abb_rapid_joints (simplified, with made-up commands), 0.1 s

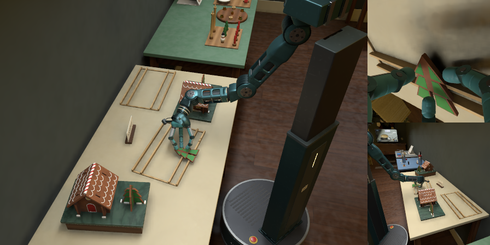R joints -44 22 55 71 -61 125, 268 437 40, -52 37 -76, -19 -93 -32, 40, tips 0 -28 152, 25 14 152, -25 14 152. Torso joints 812. Base. Camera -665 1169 1284, 58 -46 -68, -62 -78 0
MoveAbsJ [-44.0,22.4,55.1,71.2,-61.0,124.9], v10, fine, tool0;
g_MoveTo 40.5;
Set_thumb [0.0,-28.5,152.4];
Set_index [24.9,14.4,152.2];
Set_middle [-24.6,14.2,152.2];
Set_torso [812.3];
Set_base [0.0,0.0,0.0];

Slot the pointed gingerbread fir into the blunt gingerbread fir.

MoveAbsJ [-44.4,22.9,52.5,72.4,-59.8,122.6], v150, fine, tool0;
Set_index [25.0,14.4,152.2];
Set_middle [-24.5,14.7,152.2];
Set_base [-0.3,0.0,0.0];
